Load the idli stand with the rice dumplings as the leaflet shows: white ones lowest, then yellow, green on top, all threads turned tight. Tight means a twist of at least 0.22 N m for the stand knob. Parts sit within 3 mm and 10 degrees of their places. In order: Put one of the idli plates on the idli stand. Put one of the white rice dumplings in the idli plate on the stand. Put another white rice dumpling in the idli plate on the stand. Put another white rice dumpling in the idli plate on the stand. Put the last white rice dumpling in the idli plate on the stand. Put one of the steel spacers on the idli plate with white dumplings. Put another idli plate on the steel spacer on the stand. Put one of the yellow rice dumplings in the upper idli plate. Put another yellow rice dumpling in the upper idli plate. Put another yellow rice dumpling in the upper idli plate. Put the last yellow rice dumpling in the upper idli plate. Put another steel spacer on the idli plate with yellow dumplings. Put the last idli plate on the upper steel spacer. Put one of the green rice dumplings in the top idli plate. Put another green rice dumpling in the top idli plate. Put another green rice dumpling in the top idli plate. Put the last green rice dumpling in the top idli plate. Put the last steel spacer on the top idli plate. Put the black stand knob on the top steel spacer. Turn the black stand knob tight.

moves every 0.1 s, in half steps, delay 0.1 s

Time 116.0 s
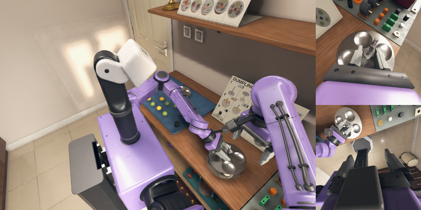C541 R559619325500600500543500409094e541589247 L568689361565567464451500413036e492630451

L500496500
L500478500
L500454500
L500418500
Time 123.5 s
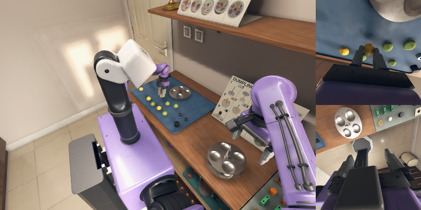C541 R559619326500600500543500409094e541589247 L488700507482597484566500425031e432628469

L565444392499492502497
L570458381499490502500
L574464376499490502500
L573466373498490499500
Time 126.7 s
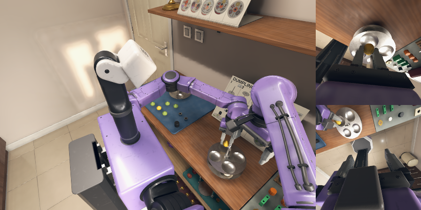C541 R559619325500600500543500409094e541589247 L567683374487597479587501450029e505621433

L501530498
L500540500
L500542500
L500534500
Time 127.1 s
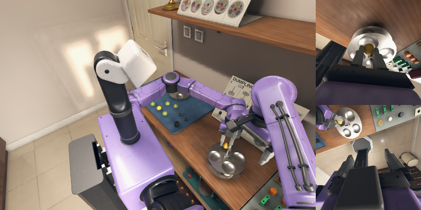C541 R559619325500600500542500409094e541589247 L567687374488597479587500450029e505623433

L500524500501500498514
hold
L498506499
hold
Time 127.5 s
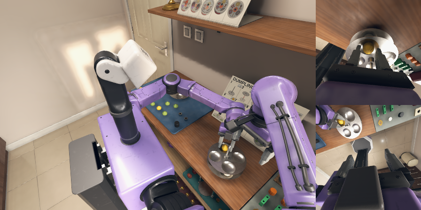C541 R559619325500600500542500409094e541589247 L567691374489597479587499450043e506625433

L500498500
L500478500
L502456504
L511428520503496499500
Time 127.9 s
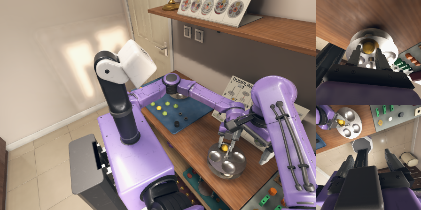C541 R559619325500600500543500409094e541589247 L567689374489597479587499450043e505625434

L522414542506492499500
L533424579511486495500
L535448612515482493500
L510474633519480494500
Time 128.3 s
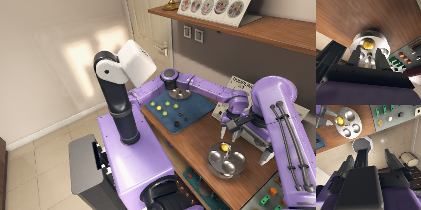C541 R559619325500600500543500409094e541589247 L571677381491598482589500454043e504618434

L482488643521480495503
L451494641519480496500
L435498637519480496500
L424500635519480496500
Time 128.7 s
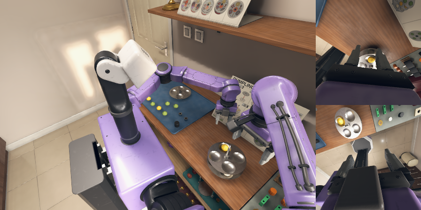C541 R559619325500600500543500409094e541589247 L568675404496600492594501465046e496614443

L422500634521480498500
L422500634521480498500
L422500634521480498503
L422500634521480498500e404500551
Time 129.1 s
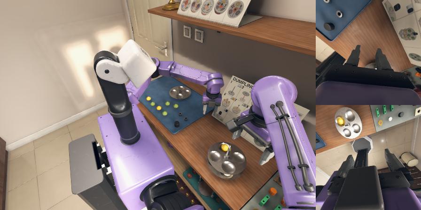C541 R559619325500600500542500409094e541589247 L556675426499600503597502476046e481611455

L421500632520480499500
L419502631520480499500
L419504631521480498500
L416506629521480498500
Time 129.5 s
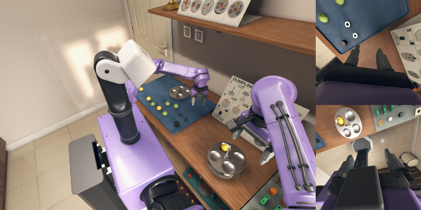C541 R559619325500600500543500409094e541589247 L543675447500599513599502487049e466611463

L414506628521480498503
L411508626521480498500
L409510624521480498500
L406512622520480499500
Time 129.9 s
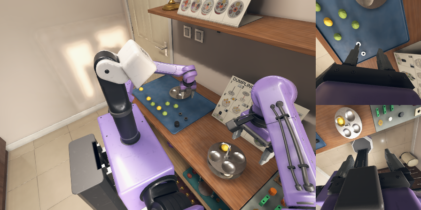C541 R559619325500600500543500409094e541589247 L529676468500597525600501499052e449613467

L403514620520480499500
L399516618520478502500
L399518615521478505500
L397518614522478508500
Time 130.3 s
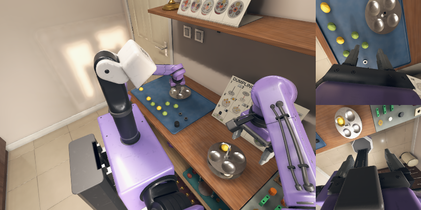C541 R559619325500600500543500409094e541589247 L514678488497594534599499510052e433620468

L394520611520480509500
L391522609520480509500
L389524608522480508500
L387526604522478508500
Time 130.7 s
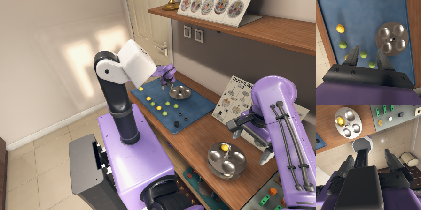C541 R559619325500600500542500409094e541589247 L497681506489589543598502522052e422628467

L385528603522478508500
L385528600520480509500
L383528599520480509500
L383528599522480508500e464532478
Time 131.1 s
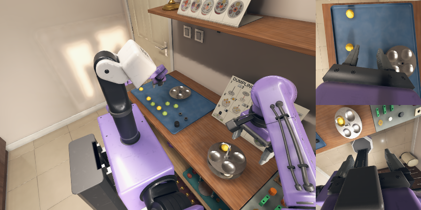C541 R559619325500600500542500409094e541589247 L479686522480584551594502533052e413637463

L380528600522480508500e468520480
L380528600522480508500e475518483
L381528598520480506500
L386528594520480506500
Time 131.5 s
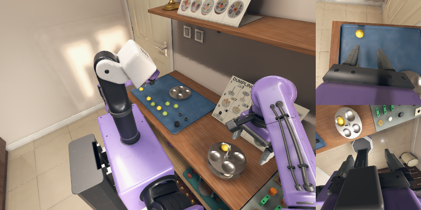C541 R559619325500600500542500409094e541589247 L460691538471577557590502544052e407641459

L394530587518482505500
L416534569515486506500
L443536548511490505500
L470526526
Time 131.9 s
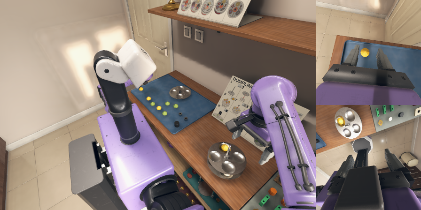C541 R559619325500600500543500409094e541589247 L444696551463571560585500553052e406643458

L486514513
hold
hold
hold
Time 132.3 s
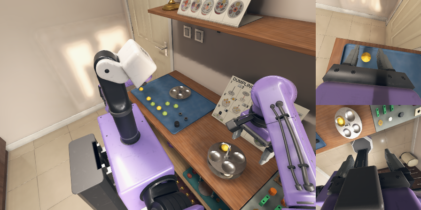C541 R559619325500600500543500409094e541589247 L441699553461569561584500554052e407643459

L500514500
L500530500
L500542500
L500548500
L500546500
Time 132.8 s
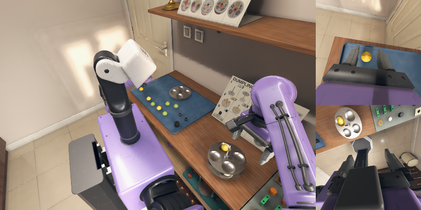C541 R559619325500600500543500409094e541589247 L441702553461569561584500554052e408643460

L501540498
L500528500
hold
hold
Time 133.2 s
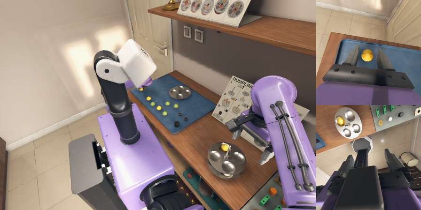C541 R559619325500600500543500409094e541589247 L441709553461569561584500554052e410642461

L500500500498500499497
L500500500498500499496
L500500500498500499497
hold
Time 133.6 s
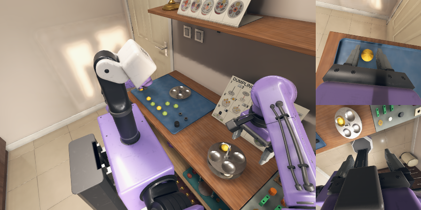C541 R559619325500600500542500409094e541589247 L441710554461569561584500554048e411642461

L500500500500500500497
hold
L498498499500500500497
hold
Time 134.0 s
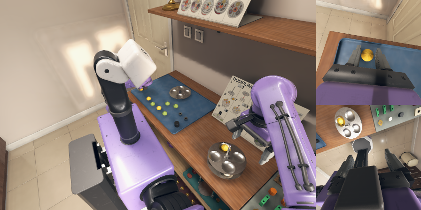C541 R559619325500600500542500409094e541589247 L441710554461570560584500554043e411642461

L499500497500500500497
L501500498
L500500500500500500497
hold
